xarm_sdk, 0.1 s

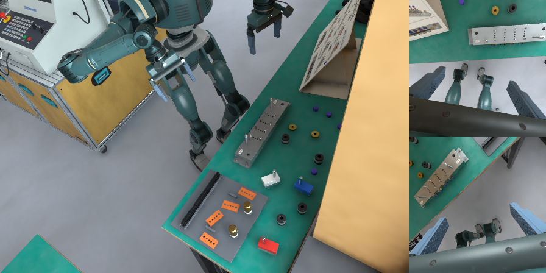R 381 -292 264, 32 13 -94, -18 -96 -19, 110. L 480 34 310, 0 0 -100, 0 -100 0, 110. Base. Camera 1141 -632 961, -57 29 -76, 62 77 -17
right.set_servo_cartesian([381.1, -291.8, 263.9, -168.4, -16.3, -14.0])
right.set_gripper_position(850)
left.set_servo_cartesian([479.8, 33.6, 309.7, -180.0, 0.0, 0.1])
left.set_gripper_position(850)
base.move(0.0, 0.0, 0.0)

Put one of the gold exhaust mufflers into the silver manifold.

right.set_servo_cartesian([388.3, -267.4, 271.9, -170.0, -19.7, -10.8])
left.set_servo_cartesian([479.6, 33.5, 310.1, -180.0, 0.0, 0.1])
